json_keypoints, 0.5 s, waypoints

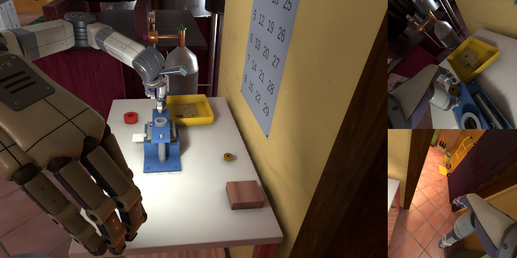R 624 -35 398, 0 0 -100, 100 0 0, 96, tips 15 -12 123, 21 106 124, 4 106 125, -13 107 122, -28 104 102. L 371 577 126, 1 0 -100, 39 -92 0, 37, tips 15 -21 124, 24 -73 126, 7 -73 125, -10 -41 66, -21 -39 60. Base. Camera 785 -161 598, -30 77 -56, 92 38 3
{"right": {"points": [624.0, -35.2, 518.4, 566.0, -35.2, 398.4, 682.0, -35.2, 398.4], "thumb": [15.0, -12.0, 123.1], "index": [21.1, 105.6, 124.2], "middle": [4.0, 106.3, 125.3], "ring": [-12.5, 106.7, 121.6], "little": [-28.1, 104.4, 102.2]}, "left": {"points": [369.4, 576.7, 245.8, 382.3, 550.5, 126.0, 359.8, 603.0, 125.7], "thumb": [15.2, -20.7, 124.2], "index": [24.0, -72.7, 125.5], "middle": [6.6, -73.0, 125.1], "ring": [-9.7, -40.5, 65.9], "little": [-21.1, -39.0, 59.7]}, "base": [0.0, 0.0, 0.000]}

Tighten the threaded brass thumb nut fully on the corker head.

{"right": {"points": [623.8, -35.2, 518.6, 565.8, -35.2, 398.6, 681.8, -35.2, 398.6]}, "left": {"points": [370.4, 576.7, 245.8, 388.2, 562.4, 125.8, 353.0, 590.7, 125.7], "thumb": [15.2, -25.7, 124.2], "index": [24.1, -65.6, 125.6], "middle": [6.6, -66.9, 125.1], "ring": [-9.8, -40.6, 65.9], "little": [-20.9, -38.9, 59.8]}, "base": [0.1, 0.0, 0.000]}
